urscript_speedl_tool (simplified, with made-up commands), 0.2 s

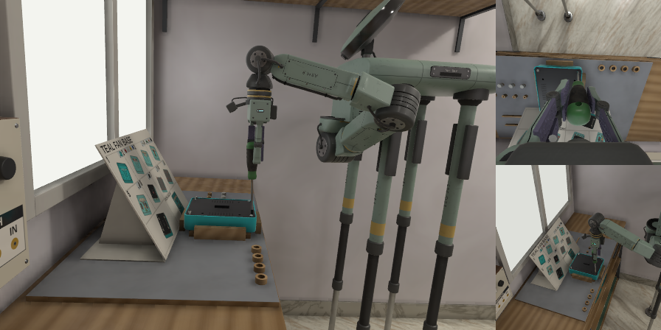R 30 140 882, 1 100 -1, 8 -1 -100, 31. Base. Camera 1144, 1 19 98, 100 -6 0

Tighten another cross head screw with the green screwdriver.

speedl(in_tool([0.000, -0.005, -0.001, 0.02, 0.01, -2.24]), a=5)
rq_move(207)
set_base([0.000, 0.000, 0.00])
